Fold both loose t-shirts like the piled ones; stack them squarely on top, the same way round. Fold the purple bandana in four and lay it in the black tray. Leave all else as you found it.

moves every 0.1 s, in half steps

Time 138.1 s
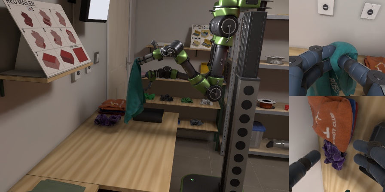C515 R499620749433572481573568503046t500468645i512531646m488531646e633595739 L498556646410541514514497599000t500505646i512491646m488492647e607594629

R502440500e498442500 L504440500e500442500
R502440500e498442500 L502440500e500442500
R502440498e500442500 L502442500e500442500
R502442498e500442500 L502442500e500442500
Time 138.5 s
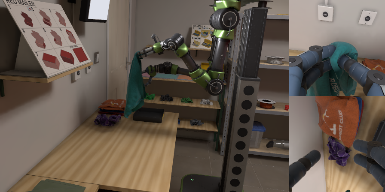C515 R499610749433572481573568503046t500468645i512531646m488531646e633586739 L498545647410541514514497599000t500505646i512491646m488492647e607585629

R502440500e500442500 L502442498e500442500
R502442500e498442500 L504442498e500442500
R502442500e498442500 L504442500e500442500
R502442500e498442500 L504442500e500442500
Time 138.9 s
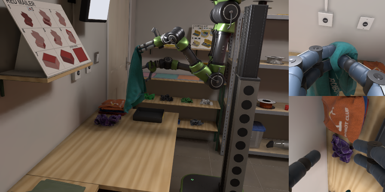C515 R499601749433572481573568503046t500468645i512531646m488531646e633576739 L499537646410541514514497599000t500505646i512491646m488492647e607576629

R502446500e500442500 L502446500e504442500
R502456500e500444500 L502456500e512444502
R502470500e500460500 L502470500e510460502
hold
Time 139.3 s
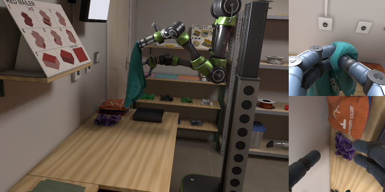C515 R499594749433572481573569503046t500468645i512531646m488531646e633568739 L498530646410541514514497599000t500505646i512491646m488492647e609568629

hold
hold
hold
hold
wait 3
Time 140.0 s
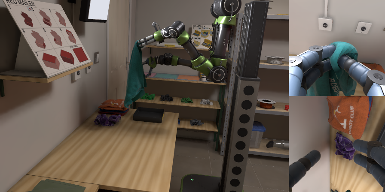C515 R499594749433572481573569503046t500468645i512531646m488531646e633567739 L498530646410541514514497599000t500505646i512491646m488492647e609567629

R504498496504496502500t500493500i500508500m500507500
R504498490508492504500
R506498482514486506500
R507498476518480508500
